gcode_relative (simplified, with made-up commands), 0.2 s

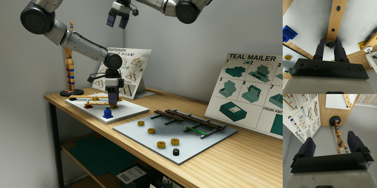R 494 237 396, 15 35 -93, -85 53 6, 94. L 269 244 59, 0 1 -100, 99 -11 0, 31. Camera -702 146 336, 97 -3 -25, -3 -100 -1

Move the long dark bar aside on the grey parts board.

T2 G91 G1 X-8.9 Y-17.6 Z11.7 A0.0 B0.0 C-2.6 S30.7
